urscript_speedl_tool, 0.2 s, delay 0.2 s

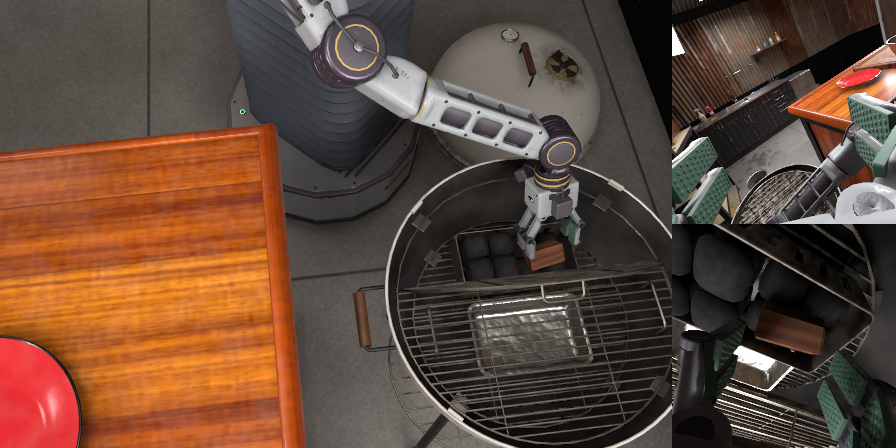R 403 1206 504, 15 89 -43, 95 -1 31, 80. L 250 612 855, -33 7 -94, -93 15 34, 112. Camera 1927, -1 91 41, 100 1 0

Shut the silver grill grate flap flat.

speedl(in_tool([-0.070, -0.008, -0.134, -0.01, 0.01, 0.69]), a=5) # right
rq_move(113) # right
speedl(in_tool([0.000, 0.000, 0.000, 0.00, 0.00, 0.00]), a=5) # left
rq_move(0) # left
